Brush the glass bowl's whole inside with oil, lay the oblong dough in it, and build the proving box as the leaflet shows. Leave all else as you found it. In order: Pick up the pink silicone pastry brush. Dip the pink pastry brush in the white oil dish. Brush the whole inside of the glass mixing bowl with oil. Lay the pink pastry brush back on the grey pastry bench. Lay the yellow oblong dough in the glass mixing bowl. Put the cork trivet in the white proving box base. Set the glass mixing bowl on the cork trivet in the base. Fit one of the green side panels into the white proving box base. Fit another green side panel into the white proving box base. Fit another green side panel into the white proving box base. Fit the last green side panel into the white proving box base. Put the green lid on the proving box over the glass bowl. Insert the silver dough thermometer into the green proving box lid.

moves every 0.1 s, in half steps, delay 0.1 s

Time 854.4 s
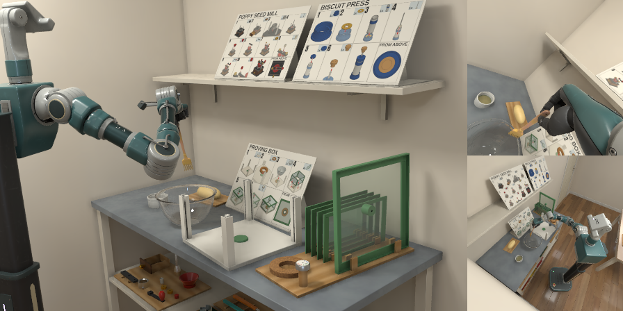C513 R442578713510593535499465594000t515538623i516554625m507545563r490543556l478541551e439580601

R516578461484484517500t500509497
R507590479492490511500
R499590492497496505500
R494588501498500500500
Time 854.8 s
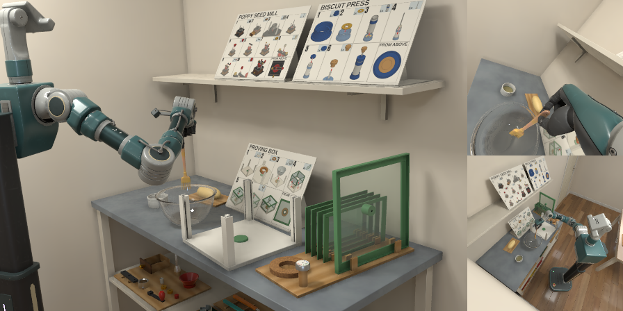C513 R446594704495597525492475596000t515538624i516553625m507545563r490543556l478541551e435584595

R496578503
R496560503
R498540500
R496520501
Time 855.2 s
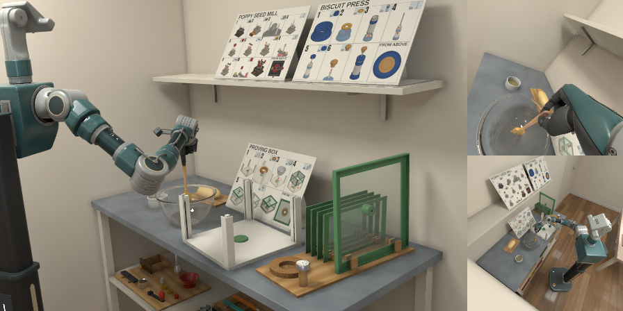C513 R445610704494597524492476597000t515538624i516553625m507545563r490543556l478541551e430590594

Rt502510497i502488495
hold
hold
R497514494
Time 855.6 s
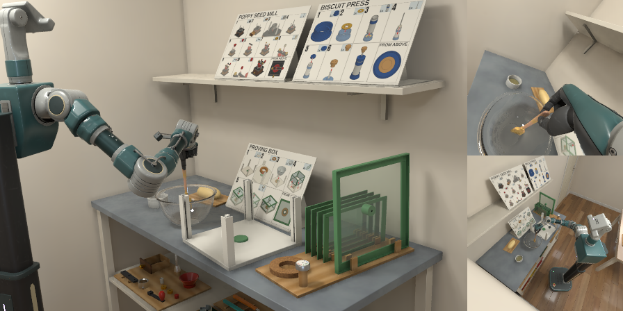C513 R445613704494597524492476597000t515537624i517553625m507545563r490543556l478541551e429591594

R499532492500502500500
R499554490494504501500
R498562486488502500500
R499550468477502497500
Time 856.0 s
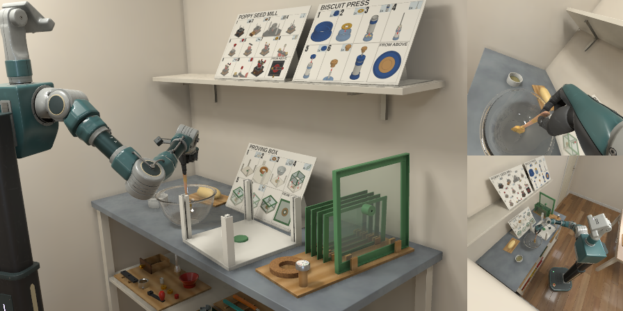C513 R446619703494597523493477597000t515537624i517553624m507545563r490543556l478541551e427593593

R501526451471500496500
R500500458465500497500
R497486478461500498500
R497476505459500498500
